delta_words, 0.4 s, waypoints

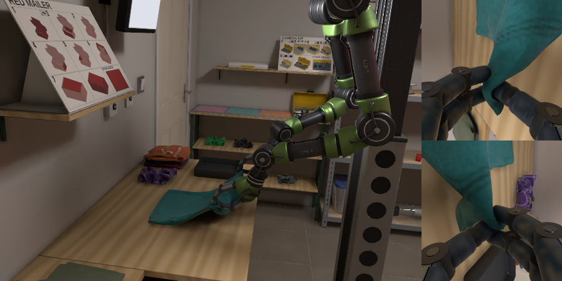R 157 553 1562, -83 54 14, -53 -84 9, 0, tips 0 -3 145, 12 7 148, -12 0 145. L 47 560 1229, -83 54 14, 54 84 -9, 0, tips 0 5 145, 12 -9 146, -12 -8 147. Base. Camera 678, 1 27 96, 100 -4 0

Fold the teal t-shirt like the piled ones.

R right 23 down 12 near 4 tipright 1t500522487i500478489m500488494 L right 22 down 8 near 4 tipright 1t500477487i500515493m500519491 B500500500
